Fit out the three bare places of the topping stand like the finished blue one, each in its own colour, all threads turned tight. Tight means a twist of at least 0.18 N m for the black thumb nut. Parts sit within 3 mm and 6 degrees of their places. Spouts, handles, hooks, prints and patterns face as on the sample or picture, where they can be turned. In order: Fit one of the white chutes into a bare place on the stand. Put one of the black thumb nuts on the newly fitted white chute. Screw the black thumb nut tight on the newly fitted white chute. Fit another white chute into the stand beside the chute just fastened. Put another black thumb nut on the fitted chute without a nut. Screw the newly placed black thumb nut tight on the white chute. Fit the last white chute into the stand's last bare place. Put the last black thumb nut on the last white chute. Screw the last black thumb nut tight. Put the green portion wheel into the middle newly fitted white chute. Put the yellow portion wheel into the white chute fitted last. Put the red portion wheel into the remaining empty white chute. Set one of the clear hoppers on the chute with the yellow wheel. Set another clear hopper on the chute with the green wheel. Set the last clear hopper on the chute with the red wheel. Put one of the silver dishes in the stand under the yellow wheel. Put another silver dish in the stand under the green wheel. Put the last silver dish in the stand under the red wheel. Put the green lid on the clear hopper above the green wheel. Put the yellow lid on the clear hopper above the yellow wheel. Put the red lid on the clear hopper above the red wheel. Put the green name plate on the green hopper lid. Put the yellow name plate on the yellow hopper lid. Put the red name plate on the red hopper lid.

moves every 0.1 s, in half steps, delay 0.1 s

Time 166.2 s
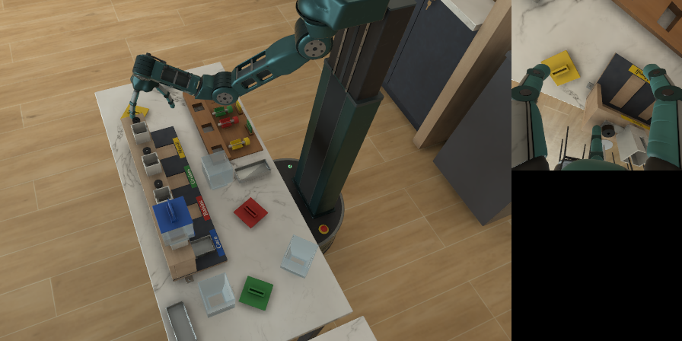C556 R422797517499600500539500408148t500416652i573542652m428542653e491761501

R526500494
R528500488m499501499
R528502478
R520500472m496502498
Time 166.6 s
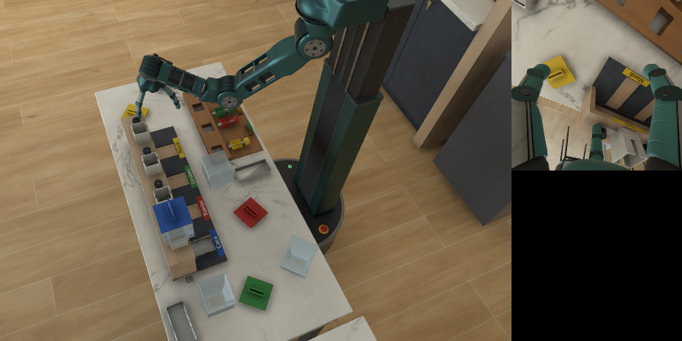C556 R427797515500600500538500408148t500416652i573542652m431540654e495765500

R510500470m494503498
R498500472m493504497
R488502474m491505496
R480502478m490506496
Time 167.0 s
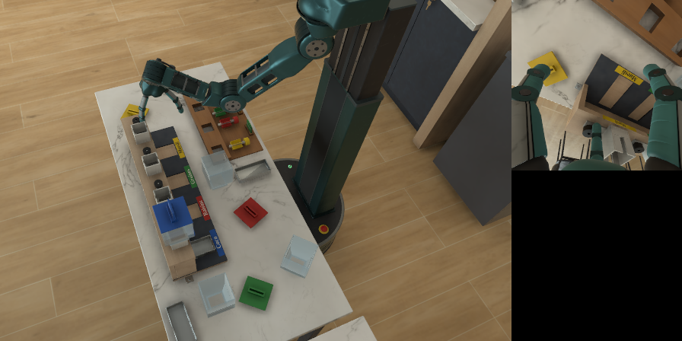C556 R428798510500600500540500408148t500416652i573542652m431540654e495765498

R472500486m490506496
R466498496m490506496
R466498508m492504496
R472500518
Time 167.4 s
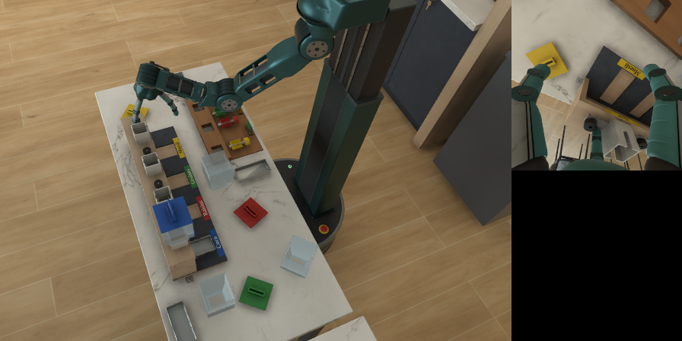C556 R422797509500600500540500408148t500416652i573542652m422545650e491761497

R482500522m503498501
R490498524m505497503
R500498524m506497503
R508500522m506497503
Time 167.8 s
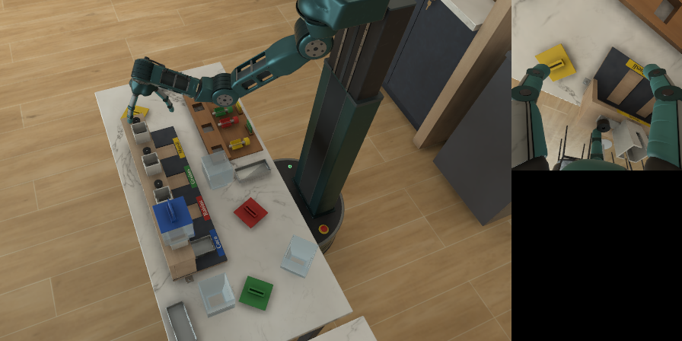C556 R420797514500600500539500408148t500416652i573542652m422545650e490759499

R518502520m507496503
R526500516m508495503
R532500504m509495504
R534502492m508495503
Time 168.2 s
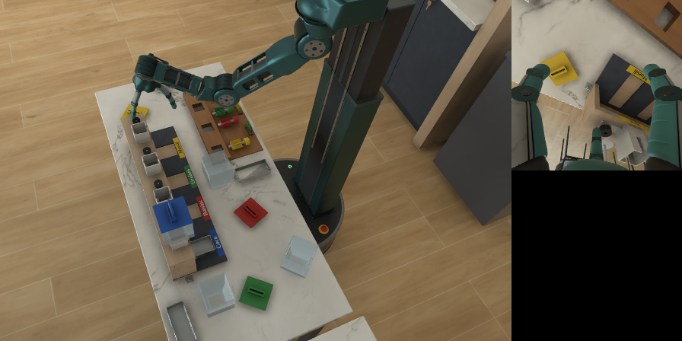C556 R423797518499600500537500407148t500416652i573542652m427542652e492762501

R532502478m507496503
R524504472
R510500472m498501499
R502502474m495503498
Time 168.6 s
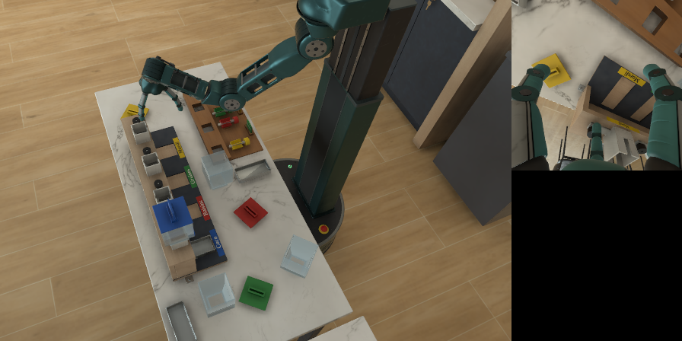C556 R428797513500600500539500408147t500416652i573542652m434538655e496765499

R492500478m493504497
R484500480m491505497
R474498486m490506496
R468500494m488507496
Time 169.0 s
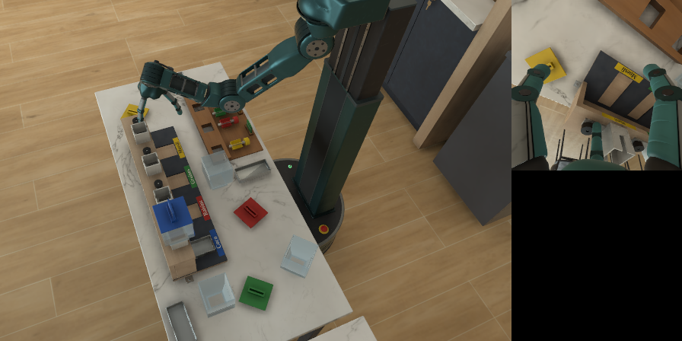C556 R426798509501600500540499408147t500416652i573542652m432539655e494764497

R464498506m489507495
R466498518m493504496
R478500524
R490500526m503498501
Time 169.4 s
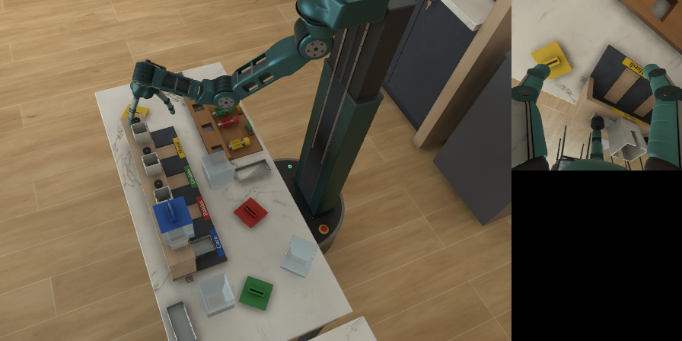C556 R420798512500600500540500408148t500416652i573542652m421545649e490760498

R500498524m505497503
R506498522m505497503
R516502520m506497503
R522502516m508495504
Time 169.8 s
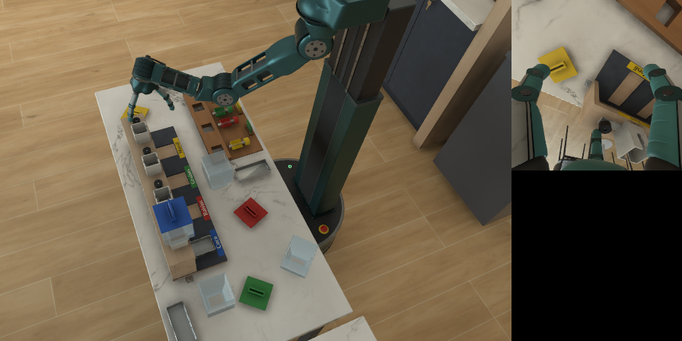C556 R421797516499600500539500408148t500416652i573542652m421546650e490760500

R530500506m509495504
R534500496m510494504
R534502482m509495504
R530504472
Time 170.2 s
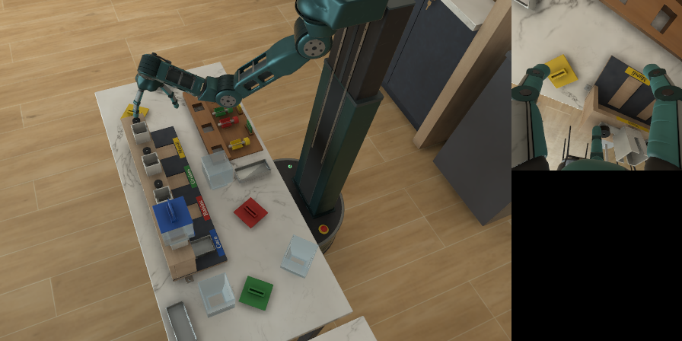C556 R427797515499600499538500407148t500416652i573542652m432540654e494764501

R516502470m500500501
R504502472m498501499
R492502476m495503498
R484500480m494504497
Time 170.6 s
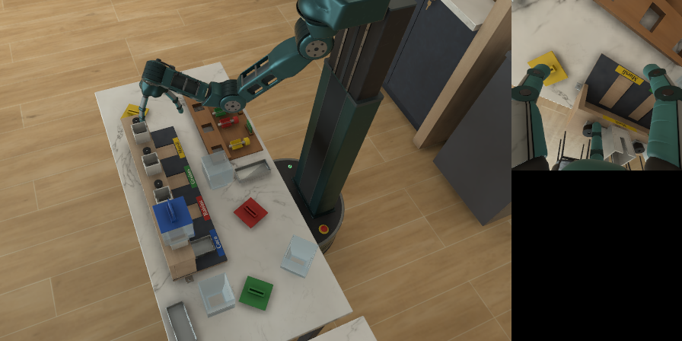C556 R428798510500600500539500408146t500416652i573542652m435538656e495765498

R476498486m491505496
R470498492m489506495
R466500502m487508495
R462498516m486508494
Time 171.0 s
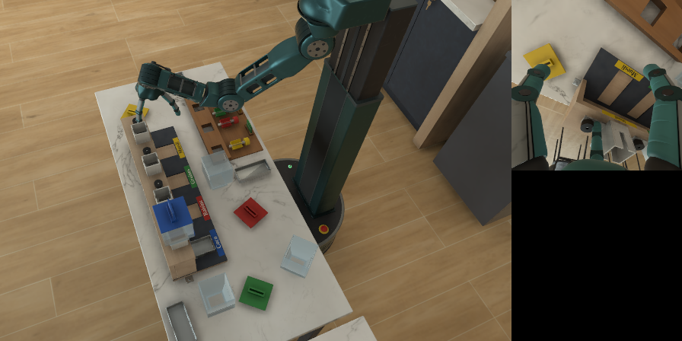C556 R423798508500600500541500409148t500416652i573542652m426543652e492762497

R470500528m491505496
R484500530
R498498526m503498501
R504496524m506497503
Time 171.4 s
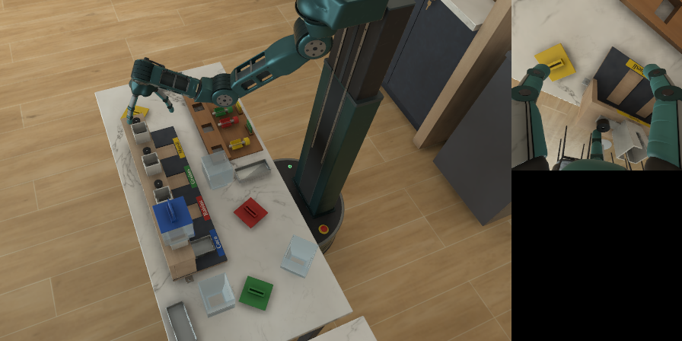C556 R420797514500600500539500408148t500416652i573542652m422545650e490759499

R500500522
R494502522m506496503
R490500516m507496503
R488498508m502499501
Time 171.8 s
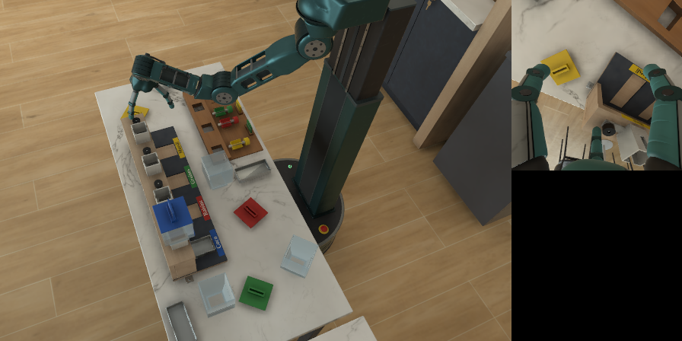C556 R419797518500600500539500408148t500416652i573542652m427542652e489758501

R492500502
hold
hold
hold
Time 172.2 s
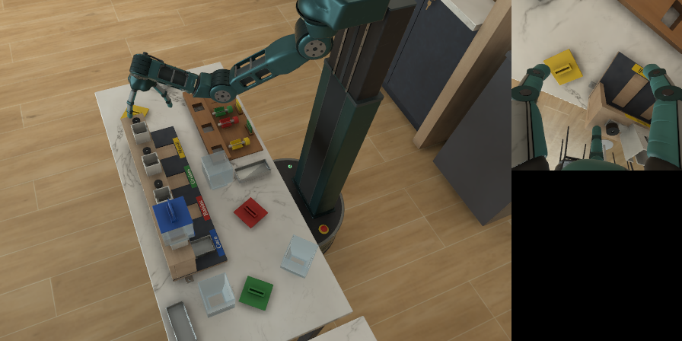C556 R418797518500600500539500408148t500416652i573542652m427542652e488758502

hold
R512500496
R524500494
R528500492
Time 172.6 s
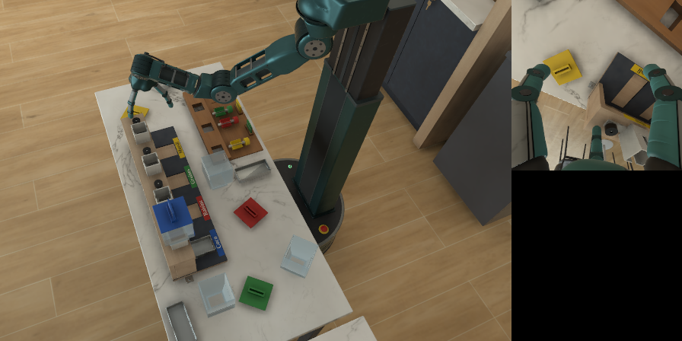C556 R420797517500600500539500408148t500416652i573542652m427542652e490760501

R526500494
R526500494
R530500488
R528502478
